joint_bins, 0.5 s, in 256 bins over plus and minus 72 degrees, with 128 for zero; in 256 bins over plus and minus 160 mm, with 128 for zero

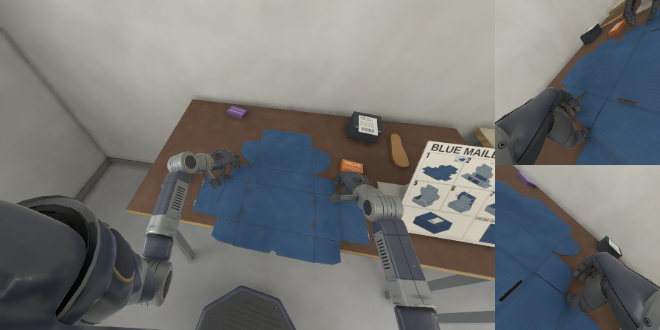R joints 53 24 -67 87 19 -45 4, 577 -184 802, 24 5 -97, 95 19 24, 36, tips 14 22 124, 21 72 126, 4 72 125, -12 73 122, -28 75 109. L joints 49 14 -38 88 43 -59 -45, 537 223 802, 22 -11 -97, -86 45 -25, 36, tips 16 -21 124, 21 -72 125, 4 -72 126, -12 -73 122, -27 -75 109. Torso joints 582. Base. Camera 106 22 1437, 59 18 -79, 30 -96 0

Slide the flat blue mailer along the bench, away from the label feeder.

151 103 120 145 120 122 109 97 129 129 128 128 128 128 128 128 128 128 128 128 128 128 128 141 105 136 148 125 114 110 97 127 127 128 128 128 128 128 128 128 128 128 128 128 128 128 128 128 128 128
